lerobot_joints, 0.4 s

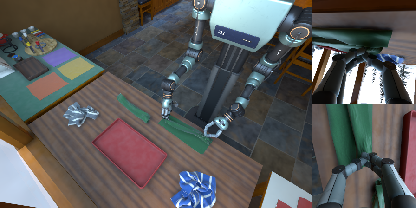R joints -2 -4 87 13 -64 -7, 489 -151 832, 37 27 -89, 93 -1 38, 0, tips 0 -2 142, 12 1 144, -12 5 145. L joints -22 -6 91 46 -24 -140, 443 126 837, 77 -32 -56, 26 95 -18, 0, tips 0 4 142, 12 -5 146, -12 -6 145. Torso joints 867. Base. Camera 998 148 1724, -49 -38 -78, -61 79 0
{"right_j1.pos": -1.8, "right_j2.pos": -3.9, "right_j3.pos": 87.5, "right_j4.pos": 13.1, "right_j5.pos": -64.4, "right_j6.pos": -6.6, "right_grip.pos": 0, "right_thumb_x.pos": 0.0, "right_thumb_y.pos": -2.3, "right_thumb_z.pos": 141.9, "right_index_x.pos": 11.5, "right_index_y.pos": 0.8, "right_index_z.pos": 143.6, "right_middle_x.pos": -11.5, "right_middle_y.pos": 5.4, "right_middle_z.pos": 144.8, "left_j1.pos": -21.9, "left_j2.pos": -6.2, "left_j3.pos": 90.9, "left_j4.pos": 46.1, "left_j5.pos": -23.6, "left_j6.pos": -140.5, "left_grip.pos": 0, "left_thumb_x.pos": 0.0, "left_thumb_y.pos": 4.0, "left_thumb_z.pos": 142.5, "left_index_x.pos": 11.5, "left_index_y.pos": -5.4, "left_index_z.pos": 145.6, "left_middle_x.pos": -11.5, "left_middle_y.pos": -6.2, "left_middle_z.pos": 144.9, "t1.pos": 866.6, "forward.pos": 0.0, "left.pos": 0.0, "turn_left.pos": 0.0}

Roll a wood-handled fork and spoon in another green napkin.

{"right_j1.pos": -8.9, "right_j2.pos": -2.8, "right_j3.pos": 92.1, "right_j4.pos": 17.1, "right_j5.pos": -54.3, "right_j6.pos": -11.3, "right_grip.pos": 0, "right_thumb_x.pos": 0.0, "right_thumb_y.pos": 10.2, "right_thumb_z.pos": 134.8, "right_index_x.pos": 11.5, "right_index_y.pos": -8.9, "right_index_z.pos": 138.7, "right_middle_x.pos": -11.5, "right_middle_y.pos": -7.2, "right_middle_z.pos": 138.7, "left_j1.pos": -21.9, "left_j2.pos": -6.2, "left_j3.pos": 90.8, "left_j4.pos": 46.0, "left_j5.pos": -23.7, "left_j6.pos": -140.4, "left_grip.pos": 0, "left_thumb_x.pos": 0.0, "left_thumb_y.pos": -9.5, "left_thumb_z.pos": 135.1, "left_index_x.pos": 11.5, "left_index_y.pos": 6.6, "left_index_z.pos": 139.0, "left_middle_x.pos": -11.5, "left_middle_y.pos": 6.1, "left_middle_z.pos": 139.2, "t1.pos": 866.6, "forward.pos": 0.0, "left.pos": 0.1, "turn_left.pos": 0.0}
